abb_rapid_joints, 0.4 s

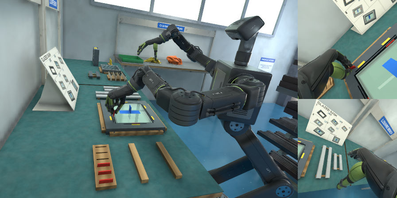R joints 109 67 -76 110 -104 82 -137, 497 -306 293, 17 0 -99, 99 0 17, 96, tips 15 -12 123, 21 106 124, 4 106 125, -13 107 122, -28 104 102. L joints 82 40 -81 103 45 -84 75, 567 166 87, 8 2 -100, -98 -20 -8, 0, tips 15 -38 124, 25 -52 125, 7 -53 125, -10 -43 56, -22 -42 51. Torso joints 326. Base. Camera 378 952 454, 5 -94 -34, -98 -10 14
T_ROB_R: MoveAbsJ [109.0,66.8,-76.2,110.0,-104.0,82.5,-137.4], vmax, fine, tool0;
T_ROB_R: g_MoveTo 96.0;
T_ROB_R: Set_thumb [15.0,-12.0,123.1];
T_ROB_R: Set_index [21.1,105.6,124.2];
T_ROB_R: Set_middle [3.9,106.3,125.3];
T_ROB_R: Set_ring [-12.5,106.7,121.6];
T_ROB_R: Set_little [-28.2,104.4,102.2];
T_ROB_L: MoveAbsJ [81.8,39.8,-80.8,103.3,44.6,-83.7,74.8], vmax, fine, tool0;
T_ROB_L: g_MoveTo 0.0;
T_ROB_L: Set_thumb [14.9,-37.7,124.0];
T_ROB_L: Set_index [24.6,-51.8,125.5];
T_ROB_L: Set_middle [6.5,-53.4,125.2];
T_ROB_L: Set_ring [-10.0,-43.1,55.7];
T_ROB_L: Set_little [-21.9,-41.6,50.6];
Set_torso [325.5];
Set_base [0.0,0.0,0.0];

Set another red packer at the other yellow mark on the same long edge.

T_ROB_R: MoveAbsJ [109.0,66.8,-76.2,110.0,-104.0,82.5,-137.3], vmax, fine, tool0;
T_ROB_L: MoveAbsJ [80.2,29.2,-82.1,97.1,40.2,-93.7,87.4], vmax, fine, tool0;
T_ROB_L: Set_thumb [16.0,-46.5,121.3];
T_ROB_L: Set_index [23.1,-46.9,123.7];
T_ROB_L: Set_middle [5.8,-49.8,123.0];
T_ROB_L: Set_ring [-10.2,-43.4,55.6];
T_ROB_L: Set_little [-21.2,-40.7,51.1];
Set_base [0.1,-0.1,0.0];
